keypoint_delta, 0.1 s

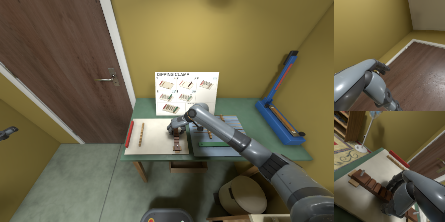R 59 619 399, -2 100 2, -100 -3 2, 40, tips 17 19 123, 26 75 125, 6 75 125, -13 40 66. L -483 256 184, 10 -10 99, 97 24 -8, 96, tips 17 13 122, 29 -106 123, 6 -107 125, -18 -107 121. Base. Head 0 46. Camera 649, 0 73 69, 100 0 0

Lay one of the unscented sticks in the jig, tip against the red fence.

R500495500504500499495499500t500500500i500500500m500501500r500500500 L500499500501500500501500501i500500500m500500500r500500500 B500500500
